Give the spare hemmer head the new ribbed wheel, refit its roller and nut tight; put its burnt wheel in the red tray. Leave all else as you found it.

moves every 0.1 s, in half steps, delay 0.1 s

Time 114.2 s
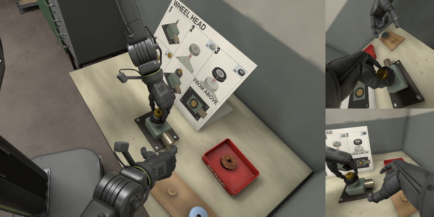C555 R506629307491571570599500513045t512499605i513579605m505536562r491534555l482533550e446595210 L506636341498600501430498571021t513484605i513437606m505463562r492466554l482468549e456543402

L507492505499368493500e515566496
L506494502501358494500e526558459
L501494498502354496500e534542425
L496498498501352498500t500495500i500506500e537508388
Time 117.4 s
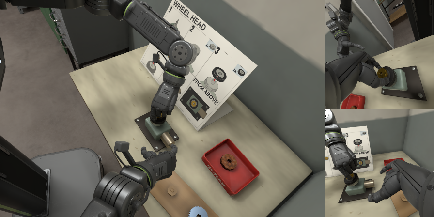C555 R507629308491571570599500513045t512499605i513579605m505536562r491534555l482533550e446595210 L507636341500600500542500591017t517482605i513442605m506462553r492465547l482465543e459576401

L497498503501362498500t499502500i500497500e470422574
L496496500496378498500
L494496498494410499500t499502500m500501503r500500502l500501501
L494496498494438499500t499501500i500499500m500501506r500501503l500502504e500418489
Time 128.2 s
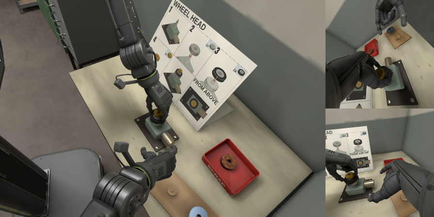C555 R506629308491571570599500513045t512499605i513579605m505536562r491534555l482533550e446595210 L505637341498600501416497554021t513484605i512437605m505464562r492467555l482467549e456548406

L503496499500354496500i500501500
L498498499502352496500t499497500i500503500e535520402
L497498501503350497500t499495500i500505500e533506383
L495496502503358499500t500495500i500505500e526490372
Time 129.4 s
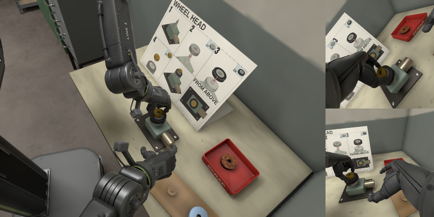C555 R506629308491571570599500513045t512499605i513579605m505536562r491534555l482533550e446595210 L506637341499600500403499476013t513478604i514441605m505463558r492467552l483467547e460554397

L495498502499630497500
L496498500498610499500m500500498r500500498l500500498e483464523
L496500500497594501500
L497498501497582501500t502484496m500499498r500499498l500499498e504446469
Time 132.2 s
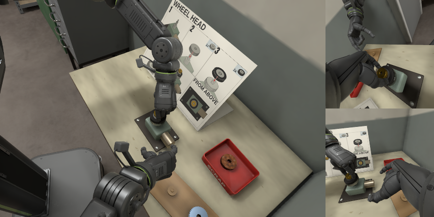C555 R506629308491571570599500513045t512499605i513579605m505536562r491534555l482533550e446595210 L507637341500600503488497599018t514482605i513440605m505462553r492464547l482465543e455569411

L494498498496444498500t499502500i500499500m500501504r500501501l500501501
L496498498498456499500t499501500m500500505r500502505l500502504
L497498501498458499500m500500505r500501504l500501503
L497498503500460500500t499500500m500500505r500502504l501501505e512400416
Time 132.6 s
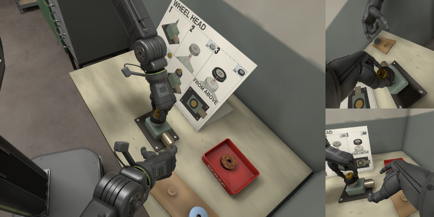C555 R507629308491571570599500513045t512499605i513579605m505536562r491534555l482533550e446595210 L506637341500600501449499586021t514484605i513438605m505463556r492465548l482466544e455554410

L494498504501462503500m500501504r500501504e508428436
L491500501501446503500r500500504l500500503
L493500501500420500500e495568552
L502498505500390496500m500500501l500500501
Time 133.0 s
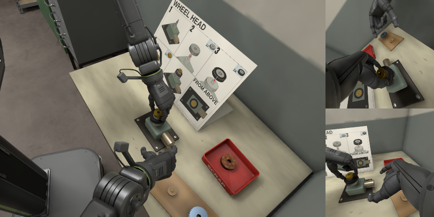C555 R506629307491571570599500513045t512499605i513579605m505536562r491534555l482533550e446595210 L506637341498600501431498573021t513484605i513438605m505464561r492466554l482467549e456543402

L508496508499368493500r500500501e512576507
L507496503500358496500i499500500e524568469
L504496502500352496500e532552435
L498498499501350498500t500496500i500504500e537518398
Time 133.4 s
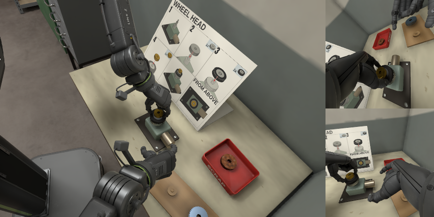C555 R507629308491571570599500513045t512499605i513579605m505536562r491534555l482533550e446594210 L506637341499600500401499516021t513484605i513437605m505464562r492466555l482467550e457555406

L496498500503350499500t500495500i500505500e534484369
L496496500503366499500t500495500i500505500e526464363
Lt500497499
L495496502503474499500t500492498i501509498m500500498r500500498l500500499e503488467
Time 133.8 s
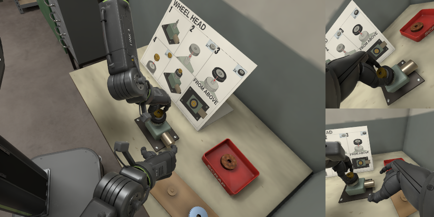C555 R507629308491571570599500513045t512499605i513579605m505536562r491534555l482533550e446595210 L507637341499600499421499439016t513480605i513440606m505464562r492466556l482467550e463556389

L495498502502544501500t501486496i502516495m500500497l501500498
L494498504502598501500t501485496i502518494r500500497
L494498504502630501500t500484496i502519495m500500497l501500498e476504607
L493498501500644500500i503517495r500500498l500500498e466530629
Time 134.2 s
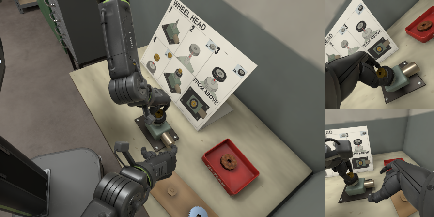C555 R507629308491571570599500513045t512499605i513579605m505536562r491534555l482533550e446595210 L507637341500600500417500444013t514479604i513442605m505464560r492466553l483467548e462553388

L495498502500648500500m500500497r500500498l500500498
L496498505499644497500i503518494r500500498l500500498
L497498503499624497500
L495498502498602499500m500500497r500500498l500500498e485456515
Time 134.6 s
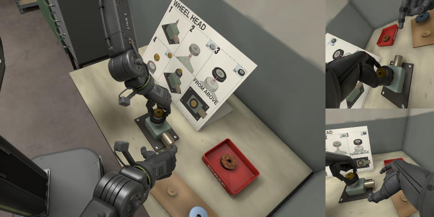C555 R506629308491571570599500513045t512499605i513579605m505536562r491534555l482533550e446595210 L506637341499600501402498520013t513478604i514442605m505464556r492466551l482467546e457555406

L495498502497588501500
L497498503498576499500e505438459
L501496503497564497500t502485496i502518495m500499499r499499498l500499499
L503496503497554497500
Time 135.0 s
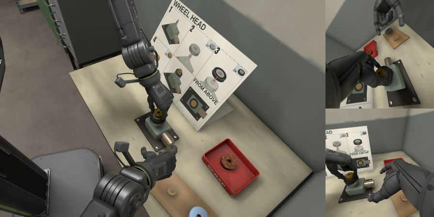C555 R507629307491571570599500513045t512499605i513579605m505536562r491534555l482533550e446595210 L506637341498600501427498568012t512477604i513441605m505464554r492466549l482467544e456547405

L504496502497548497500t502487496i502516496m500499499
L501498503498548499500t500484495r500499499l500499499
L499498502498548499500t499483495i502516495
L499498502498554499500r500499499
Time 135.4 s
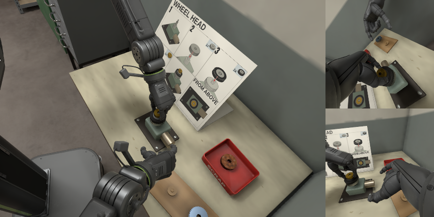C555 R506629308491571570599500513045t512499605i513579605m505536562r491534555l482533550e446595210 L506637341500600501449499586014t515479604i514443605m505462553r491465547l482466543e455555410

L499498502500580500500e503586497
L499498502499610502500
L499498502497634501500
L499498502495636502500t498487497i501512497e538558401
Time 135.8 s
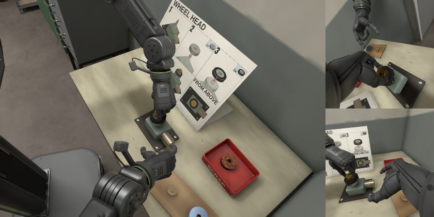C555 R506629308491571570599500513045t512499605i513579605m505536562r491534555l482533550e446595210 L506637341500600502488498599014t515479604i514443605m505462553r491464547l482465542e455568411

L498498499495596502500t499496499i500504499
L498496499497540501500t500501500i500499500
L498498499500468500500t499501500
L497498501500410500500t498501500i500498500e474476571
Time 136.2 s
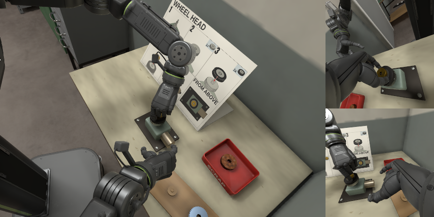C555 R507629308491571570599500513045t512499605i513579605m505536562r491534555l482533550e446594210 L506637341500600500544500590016t517481605i513442605m505462552r491464547l482465542e459575400

L497498503500374500500t498501500i500498500
L495498502498364499500t499502500i500497500
L496498500496390498500i500497500e482416536
L494498498494424499500
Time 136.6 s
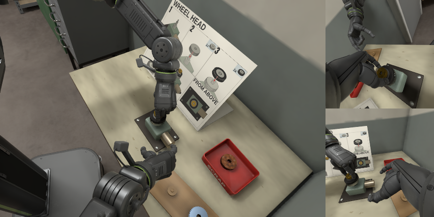C555 R506629308491571570599500513045t512499605i513579605m505536562r491534555l482533550e446595210 L507637341500600503488497599019t515482605i514440605m505462552r491464547l482465542e455569411

L496498498496452500500i500498500
L496498500498466499500i499500500m500501503r500500501l500501502
L496498500500470500500t499501500m500500505r500501503l500501504
L496498500500472500500m500501506e509430458
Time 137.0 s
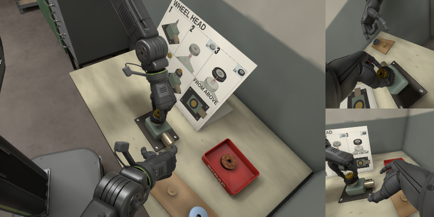C555 R507629307491571570599500513045t512499605i513579605m505536562r491534555l482533550e446595210 L507637341500600500453500588021t515484605i514437605m505463553r491464547l482466543e455558412

L496498498500472500500t499500500m500500505r500501505
L496498498500470500500t499500500m500500504r500501504l500500501
L488500502500472504500t499500500m500500503r500501504l500500501e508432430
L490500502501468503500r500500502l500500501e498494499
